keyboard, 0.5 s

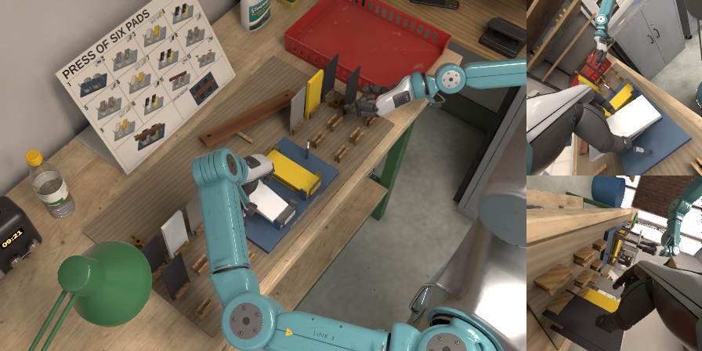R 229 1102 962, -71 43 56, -62 0 -78, 39, tips 15 9 124, 15 84 126, 6 44 74. L -19 1075 677, -3 100 3, -62 0 -78, 33, tips 15 -14 125, 15 -79 126, 7 -45 63. Base. Camera 2107, 0 83 55, 100 0 0

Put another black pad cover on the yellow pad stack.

R> d16 f17 w19 i8 j10 L> d12 f40 w27 k6 l9 x15
